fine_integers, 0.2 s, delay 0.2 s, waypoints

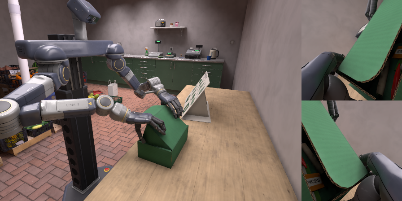R 527 -109 124, 44 12 -89, 70 58 42, 78, tips 15 2 124, 21 96 125, 4 92 125, -12 92 122, -27 91 109. L 527 109 124, 45 -11 -89, -71 56 -43, 75, tips 15 -2 124, 21 -93 125, 4 -92 126, -13 -92 122, -28 -94 107. Base. Camera 807 -645 503, -45 83 -34, 88 48 1
52694,-10855,12411,12290,24665,4398,7756,1525,160,12435,2070,9601,12486,409,9230,12519,-1220,9238,12181,-2700,9076,10857,52746,10867,12433,-12445,24476,-4435,7545,1526,-212,12425,2106,-9312,12498,412,-9203,12584,-1270,-9244,12167,-2795,-9401,10748,0,0,0

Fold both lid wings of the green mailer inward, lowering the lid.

51899,-13570,15411,12309,24687,4466,5962,1479,1017,12433,2080,9286,12589,409,8430,12519,-1217,8295,12183,-2750,8376,10957,52709,10860,12348,-12467,24466,-4530,7397,1548,-211,12426,2106,-9031,12594,416,-9187,12583,-1266,-9162,12150,-2797,-9413,10758,-11,52,2
